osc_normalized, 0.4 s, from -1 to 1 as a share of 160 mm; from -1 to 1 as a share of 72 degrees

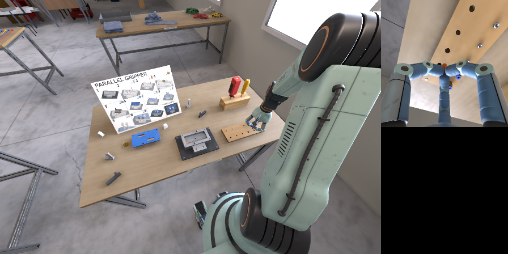R 333 -304 55, 0 0 -100, 100 -4 0, 4, tips 0 -10 133, 9 5 133, -9 5 133. Base. Camera 41 186 658, 55 -19 -81, -32 -95 0

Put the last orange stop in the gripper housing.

[0.135, 0.529, 0.114, 0.001, -0.004, -0.134, 1.00, 0.000, 0.000, 0.000, 0.000, 0.000, 0.000, 0.000, 0.000, 0.000, 0.000, 0.000, 0.000]
